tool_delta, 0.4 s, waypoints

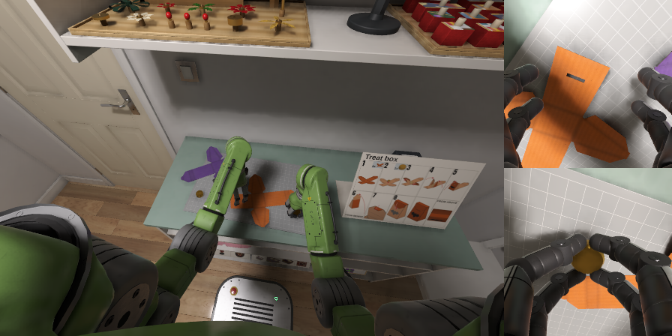R 184 722 303, 1 100 0, -99 1 -12, 2, tips 19 -8 145, 18 9 146, -18 9 146, -18 -10 146. L -75 698 383, -12 99 -6, -47 0 88, 92, tips 18 54 147, 18 -54 146, -18 -54 147, -18 54 147. Base. Camera 1583, 0 81 59, 100 0 0

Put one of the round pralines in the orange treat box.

R439583499499500500498t499506497i500488495m500488495r500513494 L499522500504496466501t500500500i500500500m500500500r500500500 B500499500
